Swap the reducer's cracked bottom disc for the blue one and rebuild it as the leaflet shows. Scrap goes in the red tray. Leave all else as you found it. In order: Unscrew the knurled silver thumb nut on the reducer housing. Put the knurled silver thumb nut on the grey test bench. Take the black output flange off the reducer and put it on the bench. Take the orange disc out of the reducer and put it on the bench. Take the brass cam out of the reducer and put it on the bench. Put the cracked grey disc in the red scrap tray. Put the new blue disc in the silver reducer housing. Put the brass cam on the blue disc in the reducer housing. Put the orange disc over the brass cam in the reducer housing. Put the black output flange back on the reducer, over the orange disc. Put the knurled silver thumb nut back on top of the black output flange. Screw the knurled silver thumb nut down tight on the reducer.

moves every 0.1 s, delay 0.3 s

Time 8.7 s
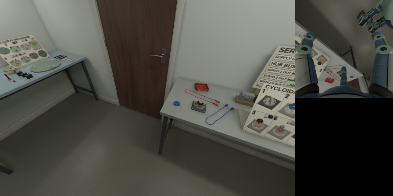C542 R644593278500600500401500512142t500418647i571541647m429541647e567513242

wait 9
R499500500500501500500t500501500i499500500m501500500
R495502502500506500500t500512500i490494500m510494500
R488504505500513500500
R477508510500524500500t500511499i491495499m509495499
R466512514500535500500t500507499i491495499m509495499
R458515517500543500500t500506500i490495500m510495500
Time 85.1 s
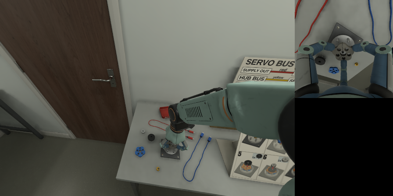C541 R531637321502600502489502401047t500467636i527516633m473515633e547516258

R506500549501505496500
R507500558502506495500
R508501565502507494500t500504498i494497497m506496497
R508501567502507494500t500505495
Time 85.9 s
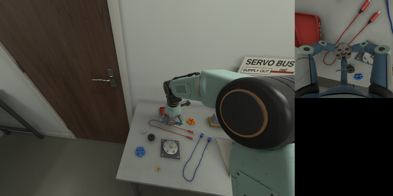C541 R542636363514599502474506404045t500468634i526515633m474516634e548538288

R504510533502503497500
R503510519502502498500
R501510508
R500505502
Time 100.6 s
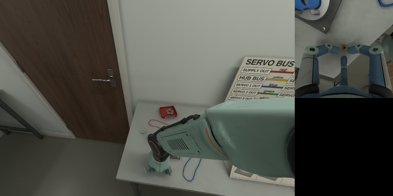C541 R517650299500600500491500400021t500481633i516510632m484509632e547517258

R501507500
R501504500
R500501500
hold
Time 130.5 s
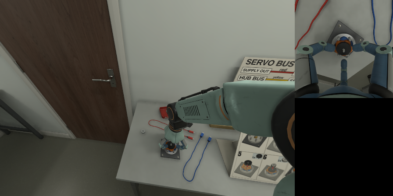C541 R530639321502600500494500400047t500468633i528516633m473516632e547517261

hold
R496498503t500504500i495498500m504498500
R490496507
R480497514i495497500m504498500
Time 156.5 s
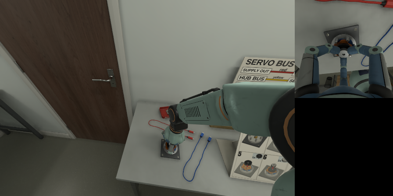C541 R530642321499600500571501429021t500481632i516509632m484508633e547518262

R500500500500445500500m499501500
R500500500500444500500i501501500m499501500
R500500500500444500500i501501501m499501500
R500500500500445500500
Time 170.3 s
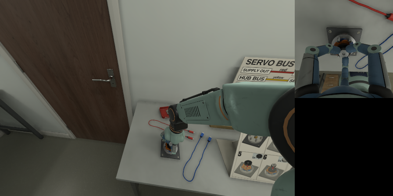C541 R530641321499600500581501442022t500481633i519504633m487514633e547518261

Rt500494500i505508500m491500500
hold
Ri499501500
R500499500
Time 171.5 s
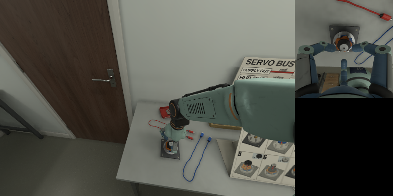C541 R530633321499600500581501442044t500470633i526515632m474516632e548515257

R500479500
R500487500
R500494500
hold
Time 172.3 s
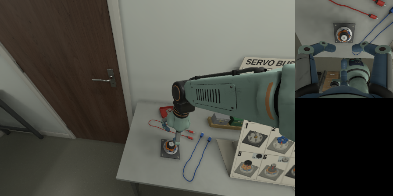C541 R530616321499600500581501442044t500470633i526515632m474516632e550511247

hold
hold
hold
hold
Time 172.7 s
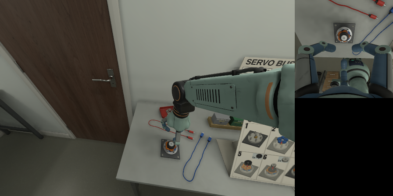C541 R530616321499600500581501442044t500470633i526515632m474516632e550511247

hold
hold
hold
hold
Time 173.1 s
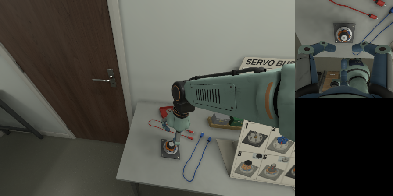C541 R530616321499600500581501442044t500470633i526515632m474516632e550511247

done
